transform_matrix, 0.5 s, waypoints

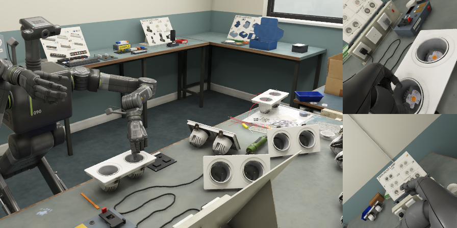R 530 -152 1241, 56 80 -21, 81 -58 -4, 96, tips 15 -12 123, 21 106 124, 4 106 125, -13 107 122, -28 104 102. L 510 148 864, 1 0 -100, -84 55 -1, 19, tips 14 -23 125, 15 -71 125, 6 -43 71, -10 -41 63, -22 -40 57. Base. Camera 1499 -721 1572, -62 69 -37, 74 67 1
right matrix: 0.153 0.815 0.559 0.530 0.150 -0.579 0.802 -0.152 0.977 -0.038 -0.211 1.241; gripper: 0.096; thumb: 0.015 -0.012 0.123; index: 0.021 0.106 0.124; middle: 0.004 0.106 0.125; ring: -0.013 0.107 0.122; little: -0.028 0.104 0.102
left matrix: -0.545 -0.838 0.007 0.510 -0.838 0.545 -0.003 0.148 -0.001 -0.008 -1.000 0.864; gripper: 0.019; thumb: 0.014 -0.023 0.125; index: 0.015 -0.071 0.125; middle: 0.006 -0.043 0.071; ring: -0.010 -0.041 0.063; little: -0.022 -0.040 0.057
base: 0.000 0.000 0.000

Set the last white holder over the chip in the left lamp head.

right matrix: 0.157 0.813 0.560 0.529 0.148 -0.580 0.801 -0.152 0.976 -0.042 -0.212 1.241
left matrix: -0.553 -0.833 0.007 0.509 -0.833 0.553 -0.003 0.148 -0.001 -0.007 -1.000 0.922; thumb: 0.015 -0.023 0.125; index: 0.015 -0.070 0.125; middle: 0.006 -0.043 0.074; ring: -0.010 -0.041 0.066; little: -0.022 -0.039 0.059
